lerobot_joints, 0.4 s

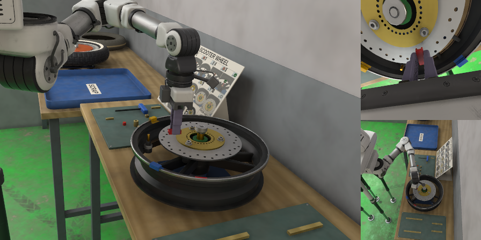R joints -59 105 85 133 75 84 -66, 579 -57 163, 0 0 -100, -15 -99 0, 13. Torso joints 648. Base. Camera 249 -801 541, 38 83 -40, 92 -38 8
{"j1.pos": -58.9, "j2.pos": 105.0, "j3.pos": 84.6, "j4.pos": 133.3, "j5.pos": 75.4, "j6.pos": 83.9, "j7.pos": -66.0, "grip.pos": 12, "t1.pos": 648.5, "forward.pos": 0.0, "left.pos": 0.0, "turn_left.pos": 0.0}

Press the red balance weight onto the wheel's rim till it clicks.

{"j1.pos": -40.7, "j2.pos": 106.4, "j3.pos": 85.9, "j4.pos": 127.3, "j5.pos": 74.3, "j6.pos": 83.3, "j7.pos": -68.0, "grip.pos": 0, "t1.pos": 648.5, "forward.pos": 0.0, "left.pos": 0.0, "turn_left.pos": 0.0}
